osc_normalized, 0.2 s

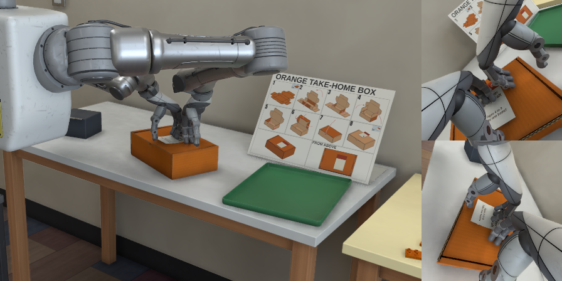R 609 -102 862, -14 -18 -98, 60 77 -22, 57, tips 12 13 134, 24 87 135, 6 87 135, -12 89 131. L 612 -2 856, -5 2 -100, -95 32 6, 58, tips 12 -12 134, 25 -83 135, 7 -88 134, -11 -88 131. Base. Camera -714 -1077 1394, 79 54 -31, 57 -82 4

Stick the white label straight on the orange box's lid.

[0.000, 0.000, 0.000, 0.000, 0.000, 0.000, -0.17, 0.000, 0.000, 0.000, 0.000, 0.007, 0.003, 0.004, 0.006, 0.001, 0.000, 0.000, 0.000, -0.014, 0.005, -0.001, 0.000, 0.000, 0.000, -0.26, 0.000, 0.000, 0.000, 0.001, -0.006, 0.000, 0.000, -0.008, 0.006, 0.000, 0.000, 0.000, 0.000, 0.000, 0.000]
